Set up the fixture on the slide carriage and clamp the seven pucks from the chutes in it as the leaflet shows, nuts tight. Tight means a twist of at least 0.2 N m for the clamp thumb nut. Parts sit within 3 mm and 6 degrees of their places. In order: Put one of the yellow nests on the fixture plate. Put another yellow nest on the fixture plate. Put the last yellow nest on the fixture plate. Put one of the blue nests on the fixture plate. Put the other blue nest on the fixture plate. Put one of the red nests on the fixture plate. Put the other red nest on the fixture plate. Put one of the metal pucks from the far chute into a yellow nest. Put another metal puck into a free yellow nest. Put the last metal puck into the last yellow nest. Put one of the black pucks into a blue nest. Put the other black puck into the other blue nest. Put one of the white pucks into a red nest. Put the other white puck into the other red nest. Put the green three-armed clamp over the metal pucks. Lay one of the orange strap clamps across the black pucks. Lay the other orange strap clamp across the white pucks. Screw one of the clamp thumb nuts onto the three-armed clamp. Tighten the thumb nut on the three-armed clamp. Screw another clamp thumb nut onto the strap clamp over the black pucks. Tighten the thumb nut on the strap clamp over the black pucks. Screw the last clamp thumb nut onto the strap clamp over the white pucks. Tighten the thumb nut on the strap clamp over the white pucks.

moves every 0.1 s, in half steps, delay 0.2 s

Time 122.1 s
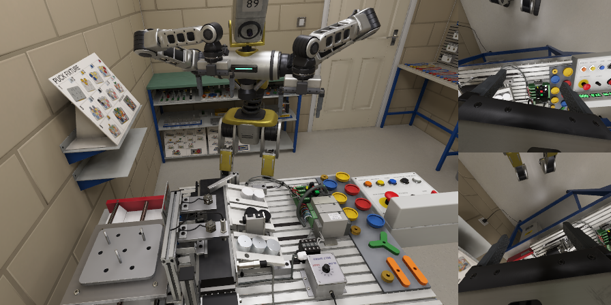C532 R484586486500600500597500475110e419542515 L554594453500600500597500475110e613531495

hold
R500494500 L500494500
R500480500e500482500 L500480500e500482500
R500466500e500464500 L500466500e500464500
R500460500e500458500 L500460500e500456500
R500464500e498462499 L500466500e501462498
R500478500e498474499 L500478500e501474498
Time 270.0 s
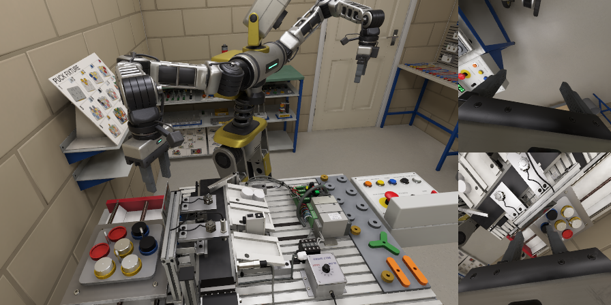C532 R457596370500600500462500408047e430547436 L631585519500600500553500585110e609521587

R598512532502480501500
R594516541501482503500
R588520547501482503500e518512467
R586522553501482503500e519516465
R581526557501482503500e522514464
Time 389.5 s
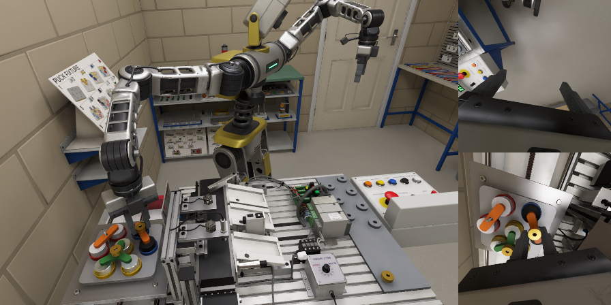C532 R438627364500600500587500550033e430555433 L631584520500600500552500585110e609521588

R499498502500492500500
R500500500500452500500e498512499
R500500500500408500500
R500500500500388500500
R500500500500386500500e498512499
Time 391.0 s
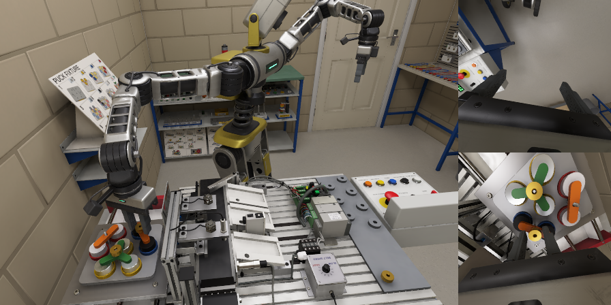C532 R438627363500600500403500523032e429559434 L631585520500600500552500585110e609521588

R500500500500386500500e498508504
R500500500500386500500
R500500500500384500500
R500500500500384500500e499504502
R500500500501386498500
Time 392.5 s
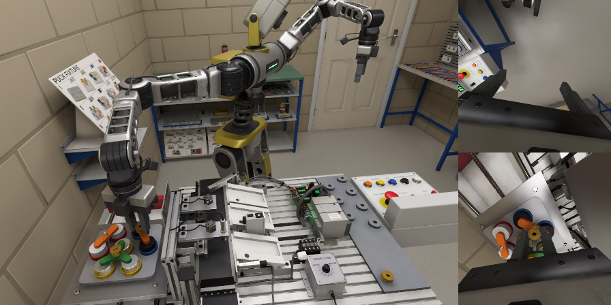C532 R438627363500600500598500482023e429563434 L631584520500600500552500585110e609521588

hold
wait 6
R500502500500548500500
R500502500500598500500
R500502500500614500500e500496500
R500502500500616500500
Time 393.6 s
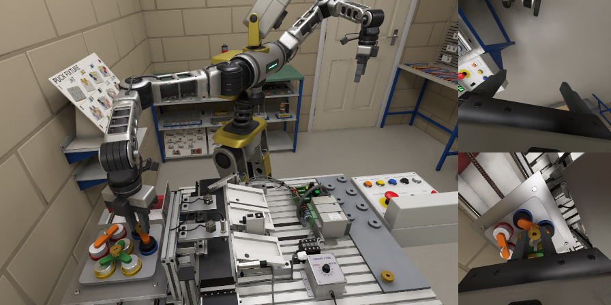C532 R438627363500600500596500473023e429563434 L631584520500600500552500585110e609521588

R500502500500616500500e500500500
R503502499500616500500
R503502499500616500500e500500500
R504502497500614500500
R502502496500614500500e502498496
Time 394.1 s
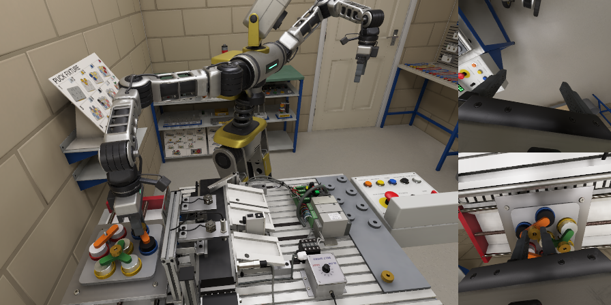C532 R438627364500600500520500402023e429562434 L631584520500600500552500585110e609521588

R502502496500616500500
R502502496498616499500e500496500
R503502495498614499500
R501502494498614499500e500502500
R501502494499616502500
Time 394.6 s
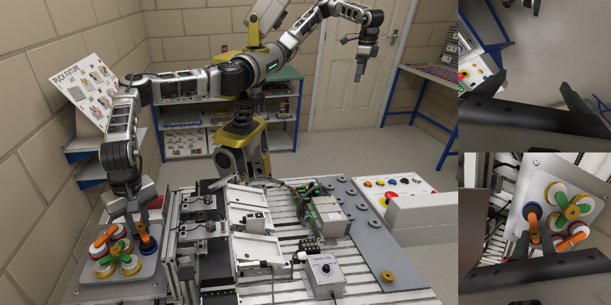C532 R438627364500600501416500445023e429561434 L631584520500600500552500585110e609521588

R501502494499616502500
R499502493497616501500e501496498
R499502493497616501500
R498502495499616502500e502494496
R496502494499616502500
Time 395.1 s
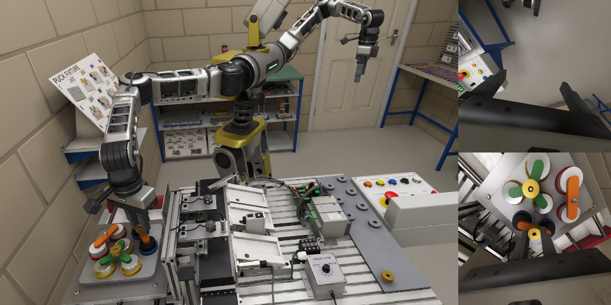C532 R438627364500600501413500549023e429559434 L631584520500600500552500585110e609521588

R496502494499616502500e502496496
R495502496499616502500
R495502496499616502500e502494496
R495502496499614502500
R496502498499614502500e502494496
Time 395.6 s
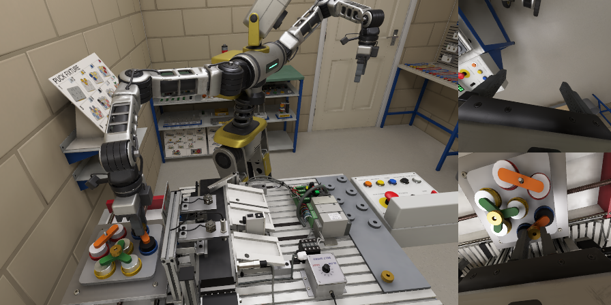C532 R439627364501600500503500600023e429558434 L632584520500600500552500585110e609521588

R496502498502616501500
R496500498502608501510
R496500498500568500509e501496498
R498500499500516500500
R499500502500456500500
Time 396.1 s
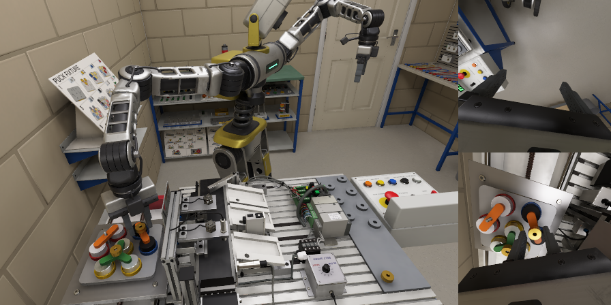C532 R438627363500600500587500550033e430555433 L631584520500600500552500585110e609521588

R500500500500408500500e498508504
R500500500500388500500
R500500500500384500500e498512499
R500500500500384500500
R500500500500386500500
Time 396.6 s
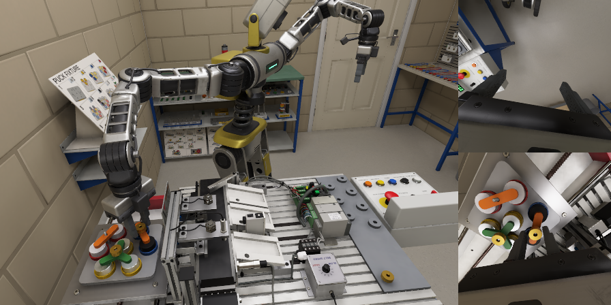C532 R438627363500600500540500592032e430556433 L631584520500600500552500585110e609521588

R500500500500386500500e498508504
R500500500498384499500
R500500500498384499500e497508505
R500500500500384500500
R500500500500384500500e499506502
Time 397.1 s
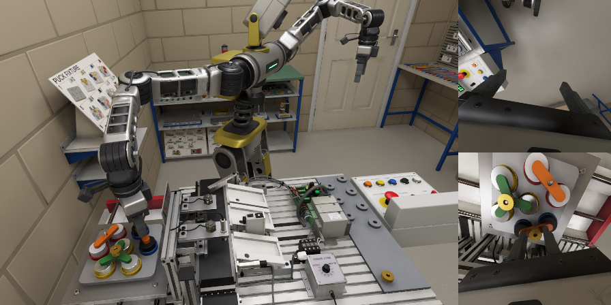C532 R438627363500600500437500578032e429559434 L631584520500600500552500585110e609521588

R500500500500384500500
R500500500500386500500e498508504
R500500500500386500500
R500502500500384500500
R500502500500384500500e499508502
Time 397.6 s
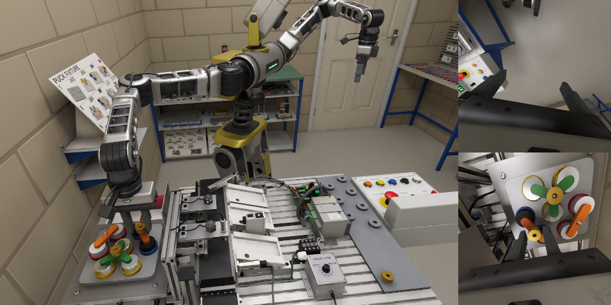C532 R438627363500600500402500480032e429560434 L631584520500600500552500585110e609521587

R500500500500384500500
R500498500500386500500
R500500500500386500500e499504502
R500500500501384498500
R500500500500384500500e498508504
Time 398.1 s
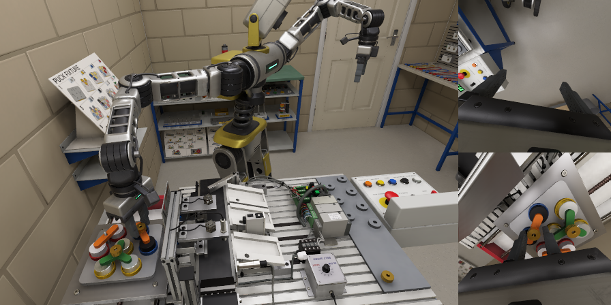C532 R438627363499600500472500404032e429561434 L631584520500600500552500585110e609521588

R500500500500384500500
R500500500500386500500
R500500500500386500500e499504502
R500500500500384500500
R500500500500392500483e499504502
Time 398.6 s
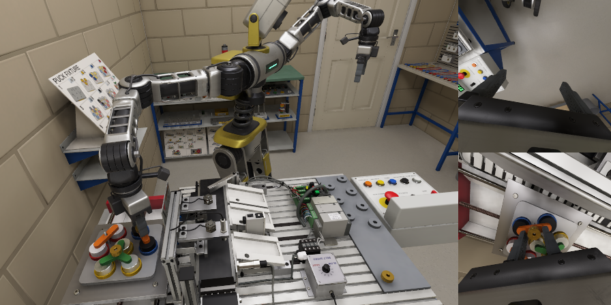C532 R438627363500600500572500431032e429562434 L631584520500600500552500585110e609521588

R500500500500434500500
R500500500500476500500
hold
hold
hold
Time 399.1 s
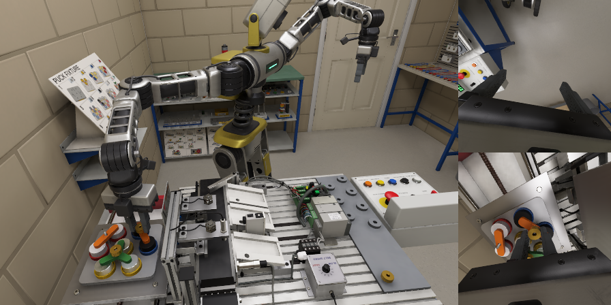C532 R438627363500600500599500487024e429563435 L631584520500600500552500585110e609521588

hold
R500500500500550500500
R500500500500598500500e500500500
R500500500500614500500
R500500500500614500500e500500500
R501500498500614500500
R501500498500616500500
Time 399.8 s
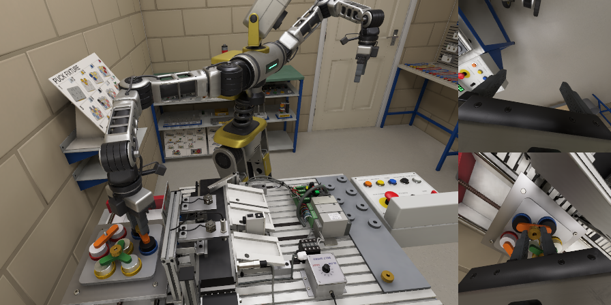C532 R438627363500600500583500444024e429562435 L631584520500600500552500585110e609521588

R501500498500616500500e501498498
R501500498500616500500
R502500496500616500500e502498496
R502500496498614499500
R502500496498614499500e499502502
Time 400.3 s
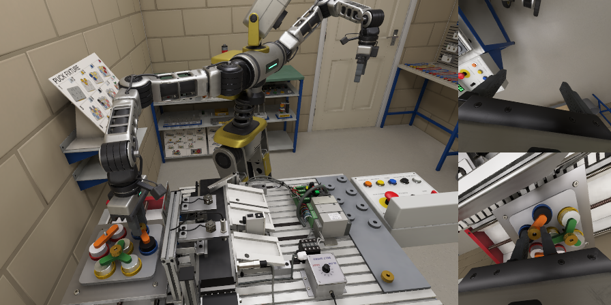C532 R438627364500600500477500403024e429561434 L631584520500600500552500585110e609521588

R503500495498616499500
R501500494498616499500
R501500494498616499500e501496498
R501500494499616502500
R499500493499616502500e502498496
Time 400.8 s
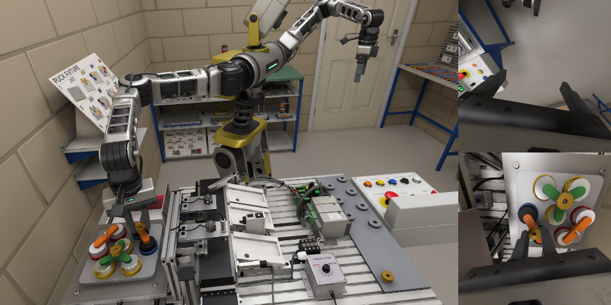C532 R438627364500600501403500475024e429560434 L631584520500600500552500585110e609521588

R498500495497616501500
R498500495497616501500
R498500495499614502500e502496496
R498500495499614502500
R497500496499616502500
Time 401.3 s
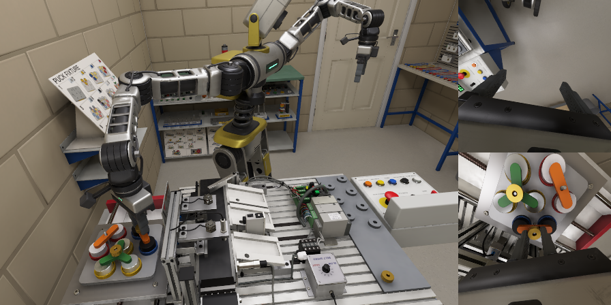C532 R438627364500600501433500574024e429559434 L631584520500600500552500585110e609521588

R497500496499616502500e502494496
R497500496499616502500
R497500496500616500500
R496500498500616500500e502494496
R496500498499608502510
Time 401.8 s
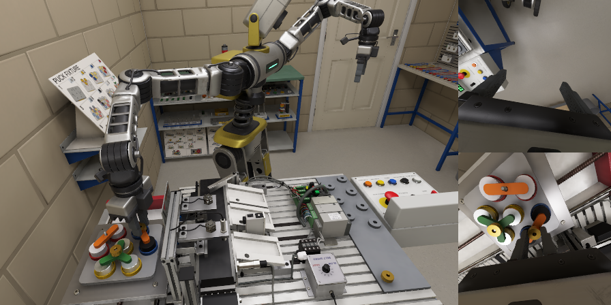C532 R438627364500600500535500594024e430557433 L631584520500600500552500585110e609521588

R496500498499568502508
R500500500500524500500
hold
R500500500500492500500
R500500500500450500500e498506504
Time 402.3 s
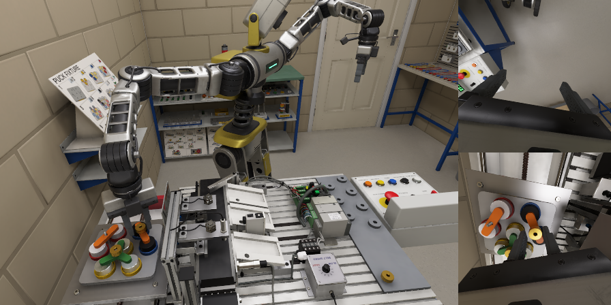C532 R438627363500600500589500546032e430555433 L631584520500600500552500585110e609521588

R500500500500408500500
R500500500500388500500e497514501
R500500500500384500500
R500500500500384500500
R500500500500386500500e498506504
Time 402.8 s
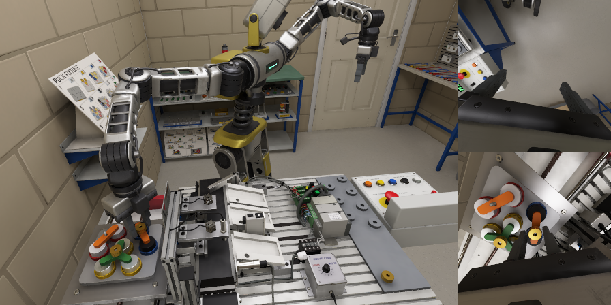C532 R438627363500600500550500587032e430557433 L631584520500600500552500585110e609521588

R500500500500386500500
R498500499500384500500e498508504
R500500500500384500500
R500500500500384500500e498508504
R500500500500384500500
